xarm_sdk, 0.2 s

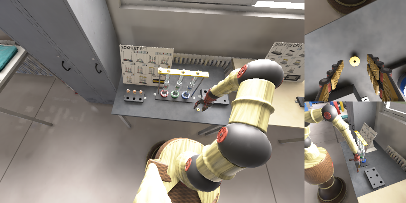R 519 -81 767, 0 1 -100, 18 98 0, 58. Base. Camera 35 208 1737, 40 12 -91, 29 -96 0
arm.set_servo_cartesian([519.2, -81.4, 767.3, 179.7, -0.3, 169.5])
arm.set_gripper_position(373)
base.move(0.0, 0.0, 0.0)

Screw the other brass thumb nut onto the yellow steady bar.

arm.set_servo_cartesian([520.9, -82.3, 747.3, 180.0, 0.3, 169.0])
arm.set_gripper_position(283)
base.move(-0.1, 0.1, 0.0)
